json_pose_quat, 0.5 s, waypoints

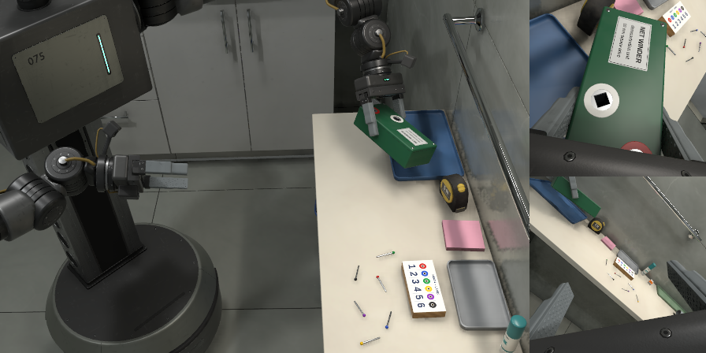R 479 7 213, 63 75 -18, 52 -25 81, 110. L 599 484 109, 59 -36 -72, -18 -93 32, 80. Camera 1206 -396 961, -56 47 -68, 69 73 -7
{"right": {"position": [0.479, 0.007, 0.213], "rotation": [0.033, 0.463, 0.613, 0.640], "gripper": 0.110}, "left": {"position": [0.599, 0.484, 0.109], "rotation": [0.184, 0.927, -0.034, 0.324], "gripper": 0.080}}

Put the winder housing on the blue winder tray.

{"right": {"position": [0.478, 0.007, 0.213], "rotation": [0.032, 0.464, 0.614, 0.638]}, "left": {"position": [0.593, 0.582, 0.074], "rotation": [0.091, 0.914, -0.168, 0.358], "gripper": 0.070}}
